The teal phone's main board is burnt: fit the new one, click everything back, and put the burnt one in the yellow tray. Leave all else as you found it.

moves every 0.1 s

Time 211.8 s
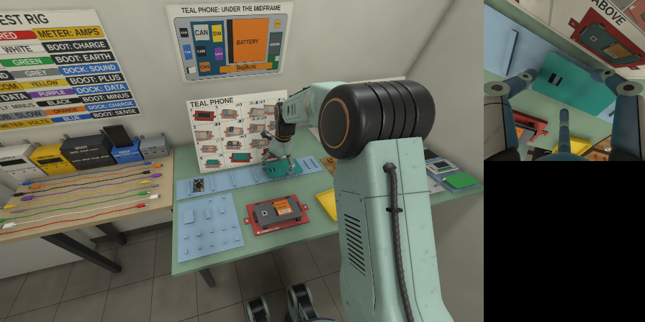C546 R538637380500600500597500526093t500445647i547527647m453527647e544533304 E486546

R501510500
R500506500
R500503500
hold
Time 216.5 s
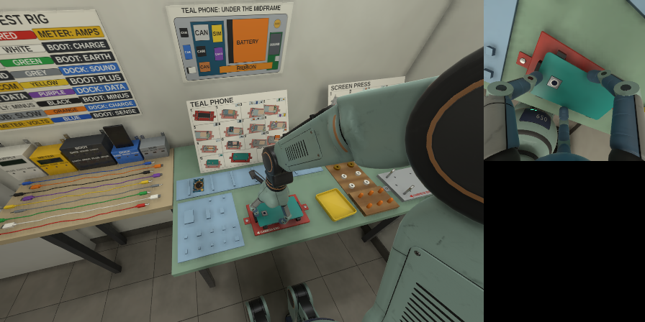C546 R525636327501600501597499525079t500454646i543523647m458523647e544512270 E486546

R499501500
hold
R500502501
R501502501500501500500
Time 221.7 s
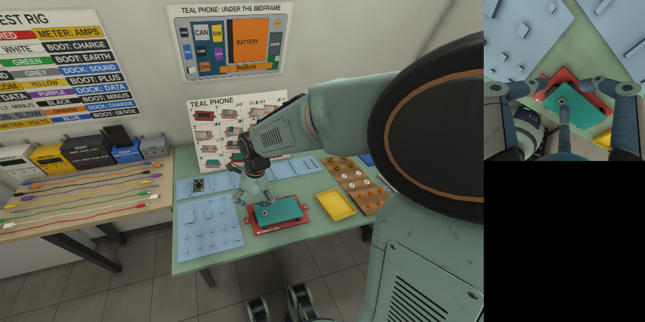C546 R508631335500600500586500551049t500466636i526515634m472516635e540514274 E486546

R479500511500482501500i492495498m509494496
R479500511500482501500t500505498i490494499m508495499
R479500511500482500500t500504499i495497500m505497500
R479500511500482500500t500505499i495498500m504498500
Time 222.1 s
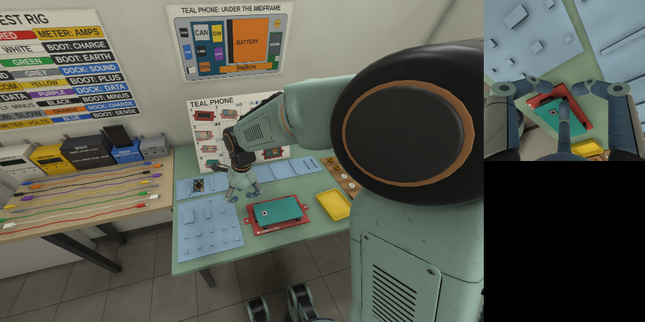C546 R500631339500600500571500570031t500472633i518510633m480511633e536517279 E486546

R478500511500482501500t500506500i497499500m504498500
R479501510500482501500t500505500i498499500m504498500
R479500511500482501500t500504500
R479500511500482500500t500504500
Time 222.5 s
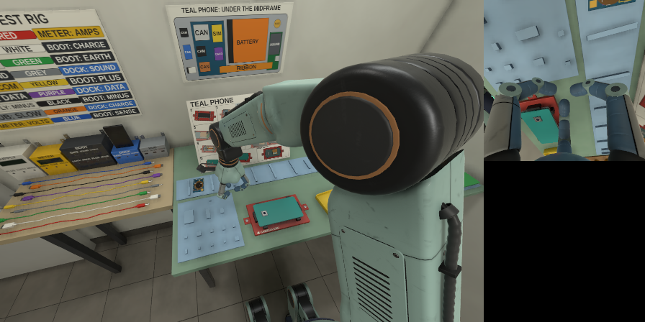C546 R490631344500600499549501587023t500479633i515509633m484509633e531520284 E486546

R479500511500482500500t500501499i497498498m503499498
R478500511501482501500t500505497i492495495m508495495
R479500510501482501500t500501499i497498498m503498498
R479500510500482500500t500505498i495497497m506497497
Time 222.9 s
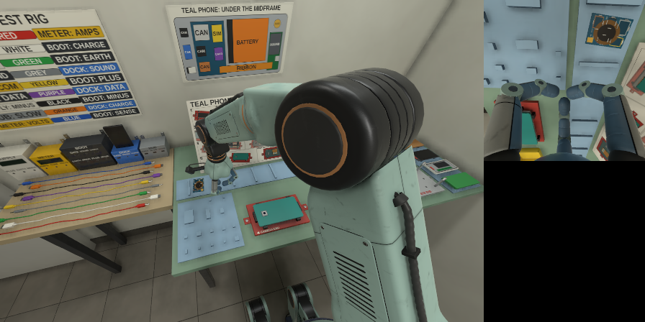C546 R480630349500600500520500598012t500483631i511506630m489506630e526525288 E486546

R479500511500482500500t500500502i505503503m496503503
R479501511500482500500
R478501511500482501500t500498502
R475500513500482501500m497501501
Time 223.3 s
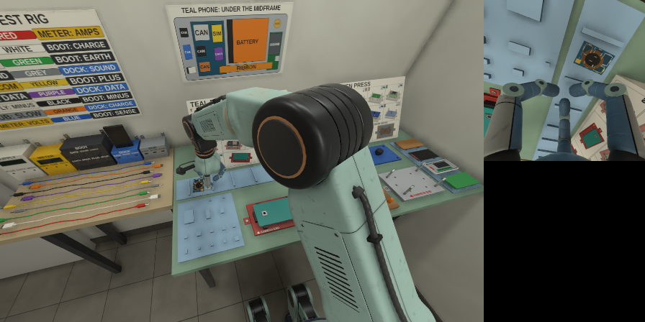C546 R470631354500600499492501600018t500483632i515509632m486509632e520530292 E486546

R473500514500483500500
R475501512500487500500
R479504510501492501500
R488514506
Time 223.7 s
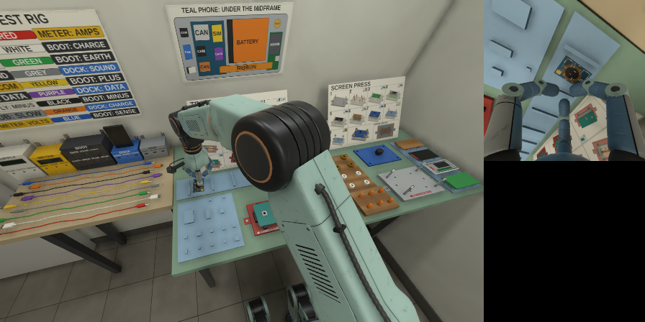C546 R461631358500600499476501597019t500482633i515509632m485509632e513538297 E486546

R497523502500499500500
R500523500
R500517500
R500509500
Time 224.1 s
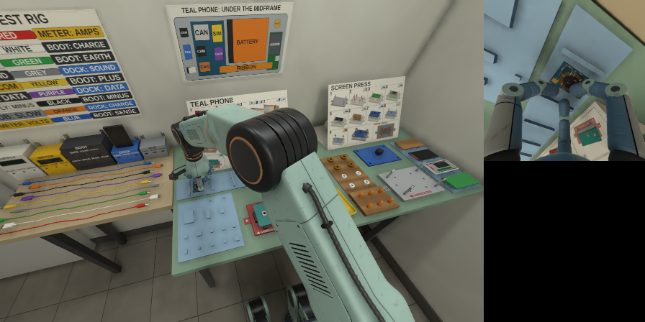C546 R460641359500600499475501597019t500482633i515509632m485509632e511542299 E486546

R501503500
hold
hold
hold
R498505500500506500500
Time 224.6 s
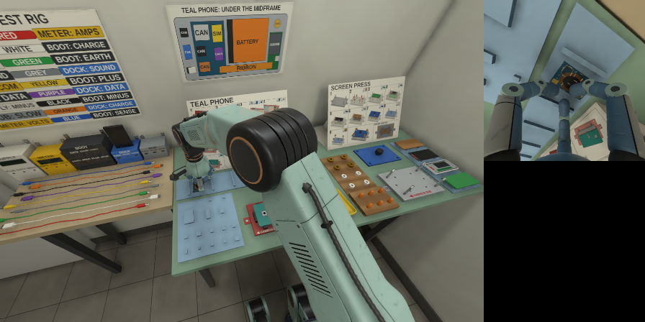C546 R460641359500600499475501597019t500482633i515509632m485509632e511542299 E486546

R497509500501510500500
R498510500501507500500
R500508499
hold
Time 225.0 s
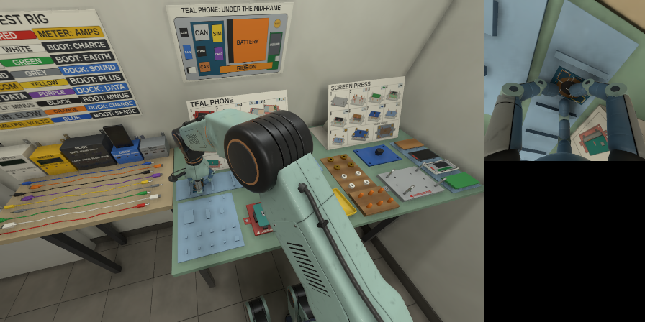C546 R459645359500600500485500599019t500482633i515509632m485509632e510543300 E486546

R500502500
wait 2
Rt500505500i497498501m504498500
hold
Rt500505500i497498501m504498500
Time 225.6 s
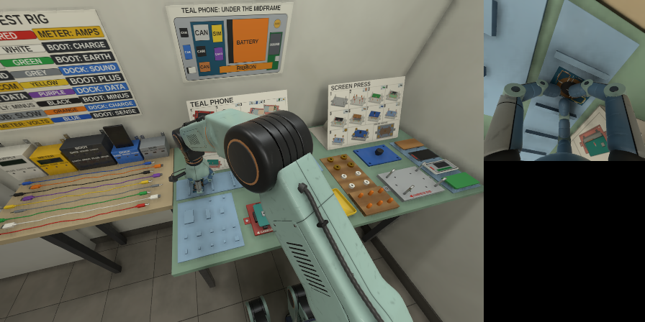C546 R459645359500600500484500599014t500486632i513507632m487508632e510543300 E486546

Rt500504500i496498501m504498500
Rt500500499i499500499m501499499
Rt500503497i496498497m505497496
Rt500505495i493496494m508495493
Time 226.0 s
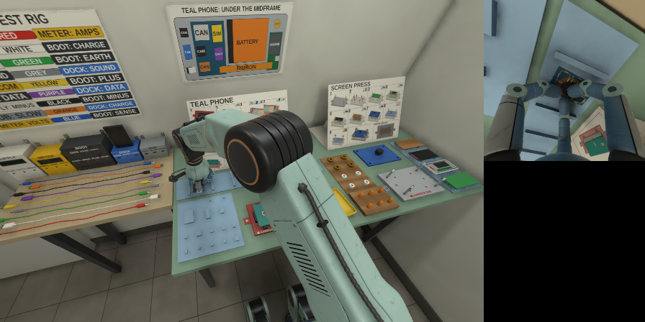C546 R459645359500600500484500599012t500487632i512507632m488507632e510543300 E486546

Rt500506496i491495494m509495493
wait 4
R500496500
R501489499
R505478499
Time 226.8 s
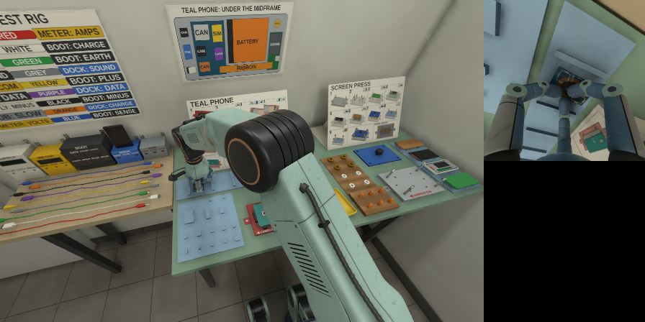C546 R459643359500600500484500599012t500487632i512507632m488507632e510542299 E486546

R512471498
R527475496500499500500
R541483494
R549492492499498500500
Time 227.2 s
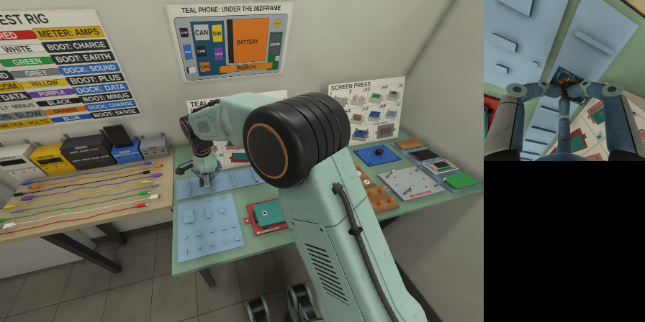C546 R470633357499600501484499599012t500487632i512507632m488507632e519533295 E486546

R552498492499497500500
R552500492500497500500
R553500491500498499500
R552500491500498499500
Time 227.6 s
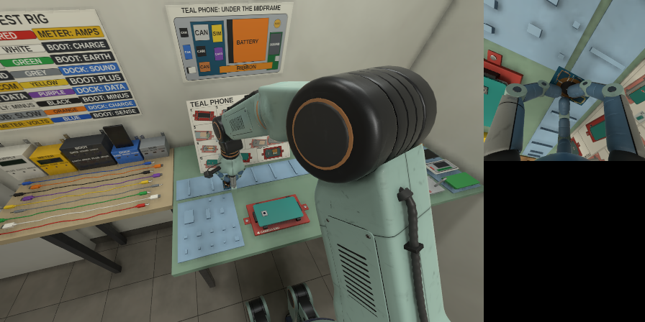C546 R490632354499600500480499598012t500487632i512507632m488507632e530524289 E486546

R552500491500497499500
R552500492499497499500
R552500492499497500500
R552500491
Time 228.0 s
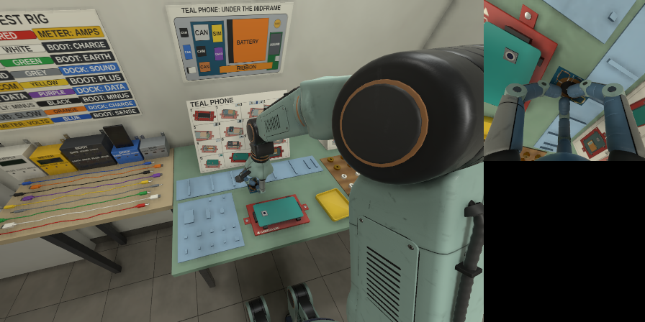C546 R517632350499600500475500597012t500487632i512507632m488507632e540518283 E486546

R551500491500498499500
R552500492500497499500
R553500492500497499500
R553500491500497499500
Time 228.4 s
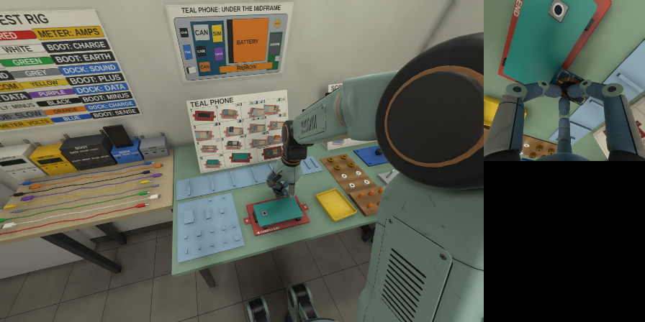C546 R540632346499600500471500596012t500487632i512507632m488507632e546515279 E486546

R552500491
R552500492500498499500
R552500492
R553500492499499499500
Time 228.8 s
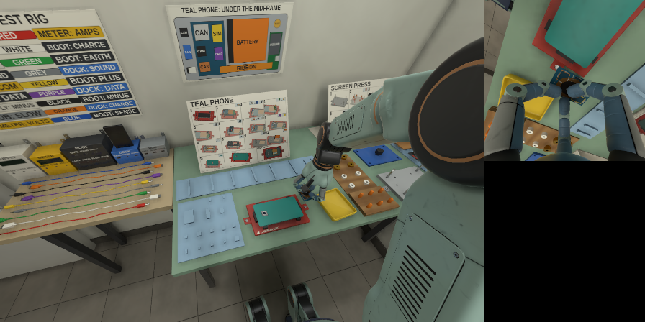C546 R563632343499600500468499595012t500487632i512507632m488507632e552514277 E486546

R552501492
R545503493
R537506494500500499500
R522510497
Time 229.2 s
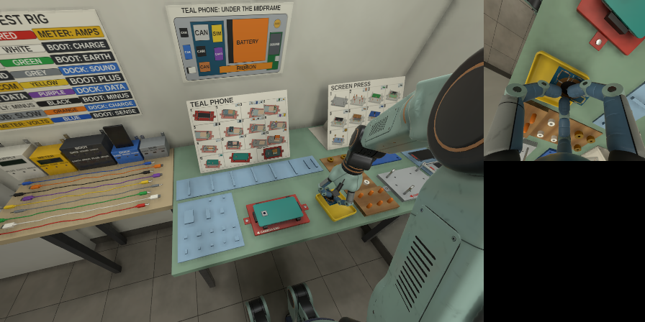C546 R583634339499600500468500595012t500487632i512507632m488507632e557515279 E486546

R508512499
R501508500
hold
hold
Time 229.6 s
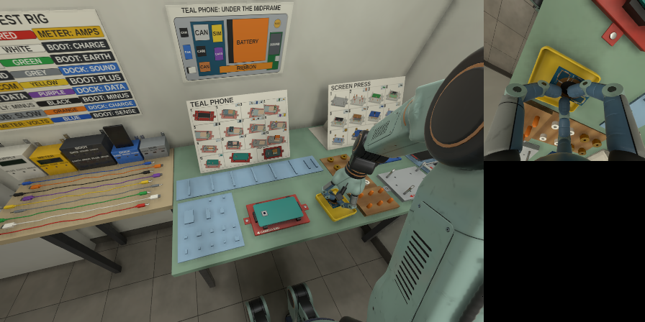C546 R586637339500600500468500595012t500487632i512507632m488507632e558516281 E486546

hold
hold
R501506501
R503512502
R502515502
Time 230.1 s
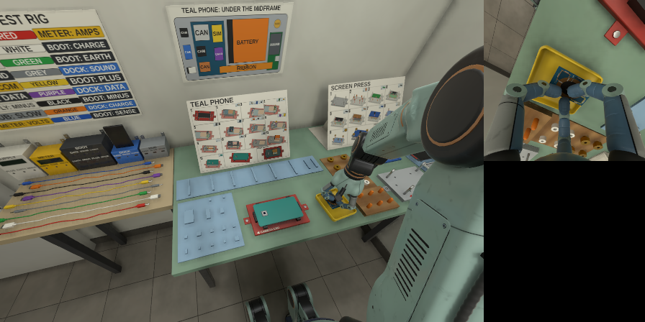C546 R586640340500600499468500595012t500487632i512507632m488507632e559517283 E486546

R501515502
R500513500
R500507500
R500503500
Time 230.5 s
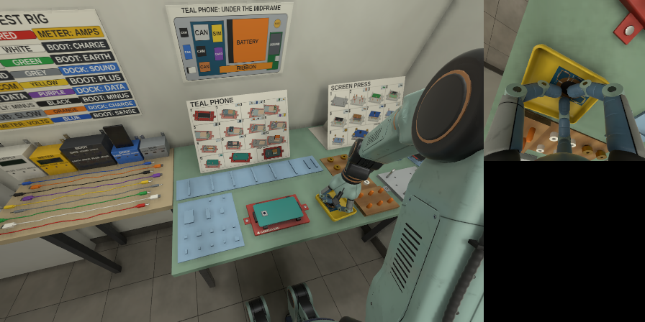C546 R586645340500600500468500595012t500487632i512507632m488507632e560519287 E486546

hold
hold
hold
R500501500
hold
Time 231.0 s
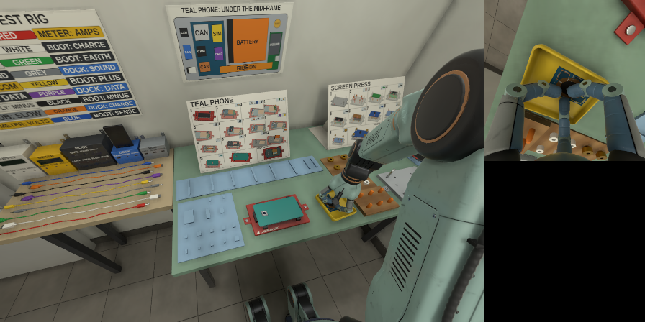C546 R586645340500600500468500595012t500487632i512507632m488507632e560519287 E486546

hold
hold
R500501500
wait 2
R500502500t500503498i495498497m505497497
Rt500500499i499500500m501500500
Rt500498500i502501500m498501500
hold
R500500500
R500497500
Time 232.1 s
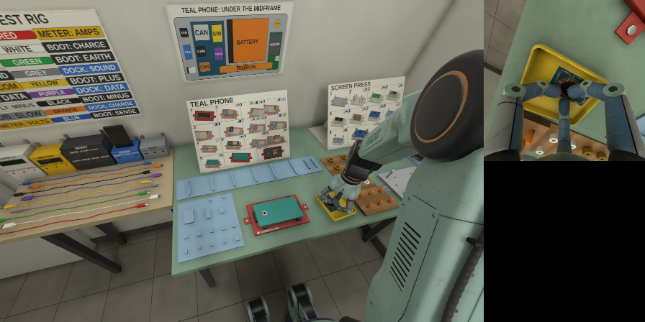C546 R586645340500600500468500595014t500485632i513507631m487507632e560520287 E486546

R500492500
R500486500
R500486500t500499500
Ri500500501
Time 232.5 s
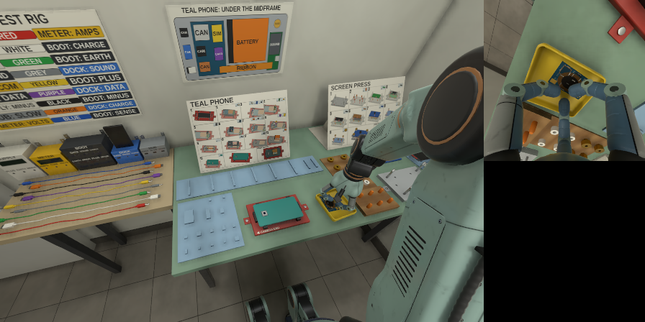C546 R586641340500600500468500595016t500485632i514508632m486508632e559518284 E486546

hold
hold
R500500500
R500498500t500494500i505503500m495503500
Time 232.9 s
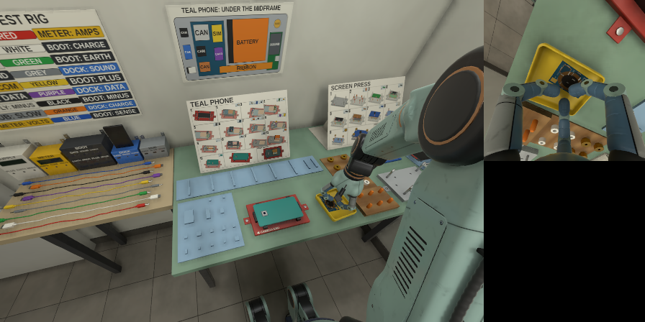C546 R586640340500600500468500595016t500484632i514508633m486508632e559518284 E486546

R500493500t500484502i516509503m484509503
R500487500t500481508i521513511m479512511
R501474498t500482510
R502463495t500489508i510506507
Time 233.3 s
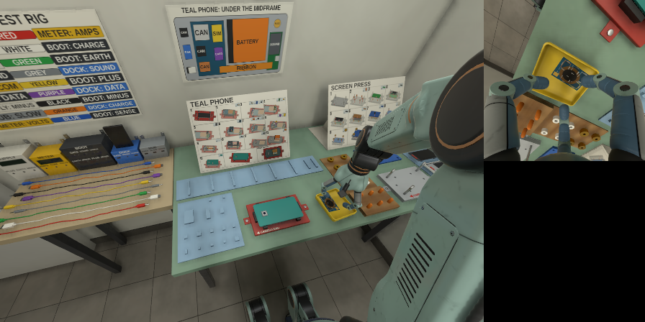C546 R587634340500600500468500595057t500465639i532519641m468518641e558515280 E486546

R504458486
R506458477
R507465471
R508473469
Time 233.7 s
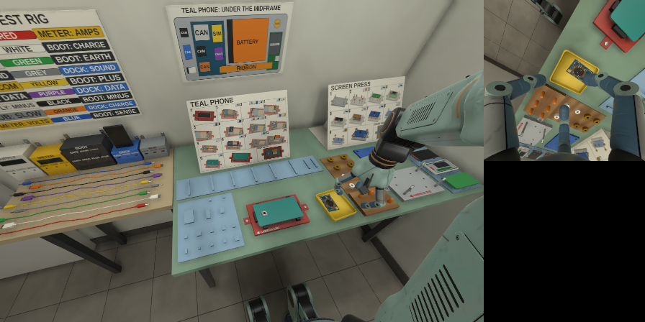C546 R589616331500600500468500595065t500460643i535520643m465520643e553509265 E486546

R506483477t500499500
R503490486
R502496493
R501499498500500500500
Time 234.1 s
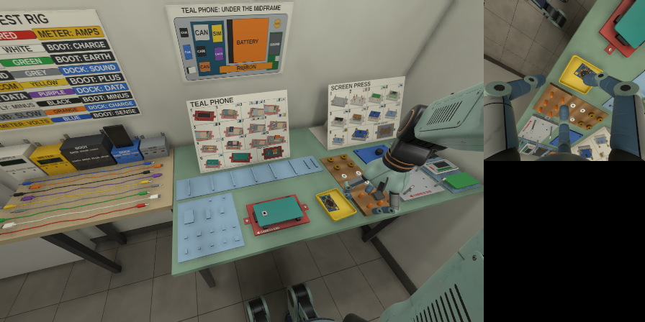C546 R591611323500600500468500595066t500459643i535520643m465520643e550508258 E486546

hold
hold
hold
hold
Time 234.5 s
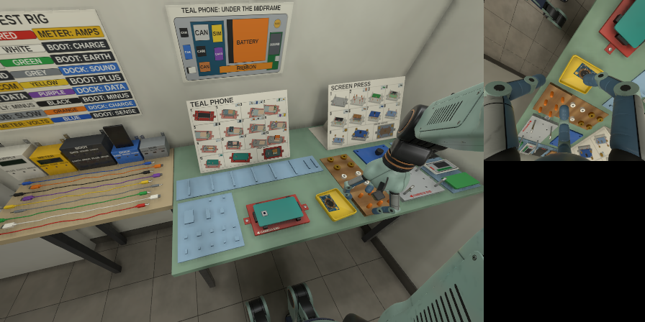C546 R591611323500600500468500595066t500459643i535520643m465520643e550508258 E486546

hold
hold
hold
hold
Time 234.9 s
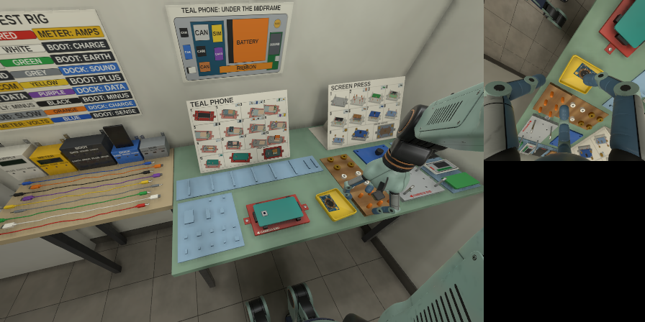C546 R591611323500600500468500595066t500459643i535520643m465520643e550508258 E486546

done
